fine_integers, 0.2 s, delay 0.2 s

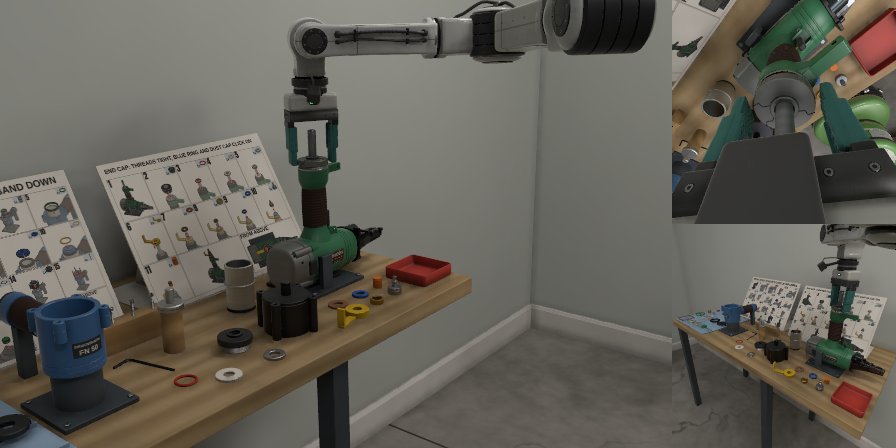R 906 90 257, 0 0 -100, -32 -95 0, 67. Camera -342 912 555, 79 -55 -28, -58 -81 -3
90619,9031,25715,-30984,5062,-13,6726

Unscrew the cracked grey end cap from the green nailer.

90611,9089,25712,-25903,17775,7,6726
